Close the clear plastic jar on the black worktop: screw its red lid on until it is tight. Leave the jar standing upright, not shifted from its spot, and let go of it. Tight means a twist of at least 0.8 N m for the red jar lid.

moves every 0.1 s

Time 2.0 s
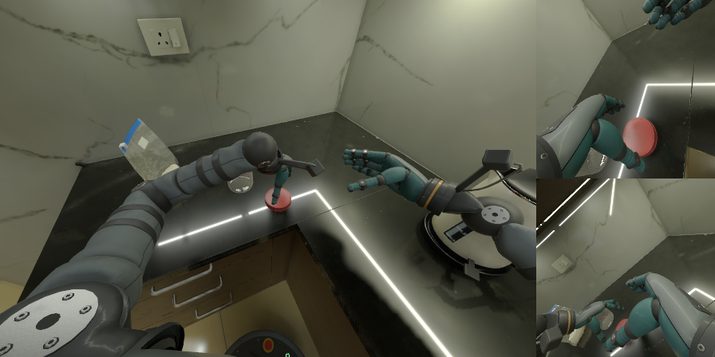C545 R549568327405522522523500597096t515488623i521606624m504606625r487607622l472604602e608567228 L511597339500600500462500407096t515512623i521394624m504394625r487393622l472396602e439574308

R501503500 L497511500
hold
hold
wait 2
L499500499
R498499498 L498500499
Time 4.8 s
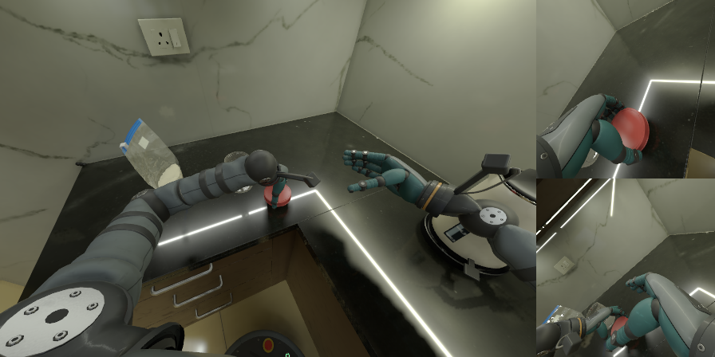C545 R549569327405521522522500598096t515488623i521606624m504606625r487607622l472604602e608569229 L509603340500600500474500404078t515499625i521406625m504405625r487410622l473409609e439577307

R494502502 L493442503500477500500e522463520
R487505505 L493441503499475500500e519449520
R478507509501501501500 L490449505500474500500e510438514
R471510513e496502512 L486459507500474500500e501435505
R464514516e490495529 L481469509500472500500e498441498
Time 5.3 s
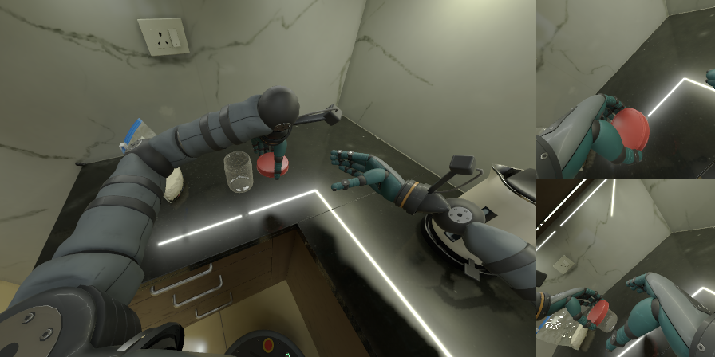C545 R540572331405519523523499597096t515488623i521606624m504606625r487607622l472604602e606570235 L504575343500600500520500402078t516499625i521406625m504405625r487410621l473409609e445549314

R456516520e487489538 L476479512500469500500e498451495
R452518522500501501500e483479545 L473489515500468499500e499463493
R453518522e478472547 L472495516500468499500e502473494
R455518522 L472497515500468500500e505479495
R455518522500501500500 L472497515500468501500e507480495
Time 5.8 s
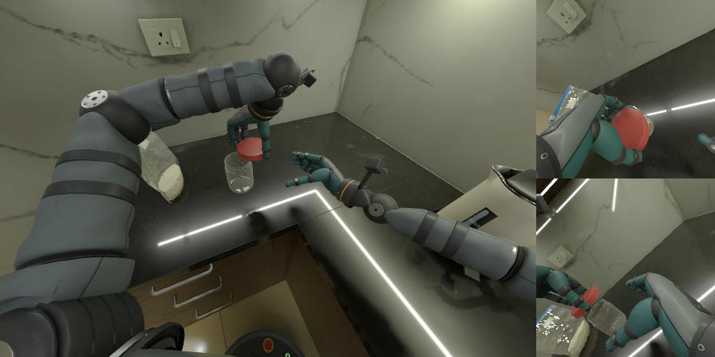C545 R516582343404518523523499597096t515488623i521606624m504606625r487607622l472604602e595560257 L490569351501600500573499431078t516499625i521406625m504405625r487410621l473409609e445530311

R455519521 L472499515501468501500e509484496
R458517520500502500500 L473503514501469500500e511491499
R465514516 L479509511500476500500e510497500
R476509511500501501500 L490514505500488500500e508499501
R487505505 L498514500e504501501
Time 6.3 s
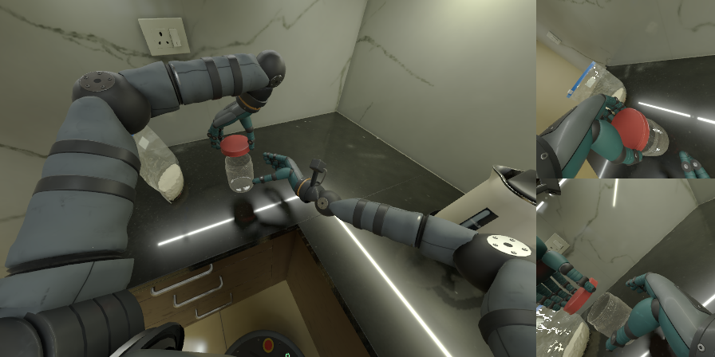C545 R495590353404517524524499597096t515488623i521606624m504606625r487607622l472604602e577563271 L478573358501600500596499472078t516499625i521406625m504405625r487410621l473409609e449524309

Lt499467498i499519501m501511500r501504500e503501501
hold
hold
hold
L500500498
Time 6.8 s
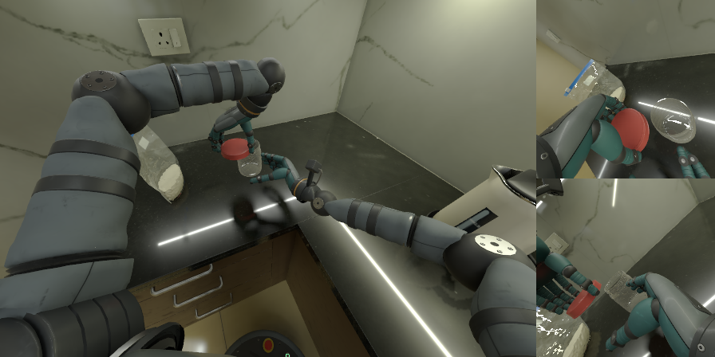C545 R494591354405517524525500597096t515488623i521606624m504606625r487607622l472604602e576564272 L478574358500600500596500472078t514499625i521407626m504405625r488410621l473409609e448524310

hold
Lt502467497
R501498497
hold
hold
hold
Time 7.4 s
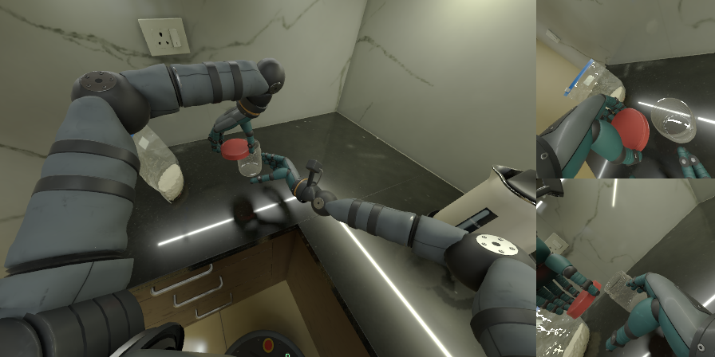C545 R494591353405517524525500597096t515488623i521606624m504606625r487607622l472604602e576563272 L478575358500600500596500472078t515499624i521406626m504405625r488410621l473409609e448524309

R502500504500504500500
R504502511499508499500
R506503518499512499500
R507504524500515499500
R501506526500515499500
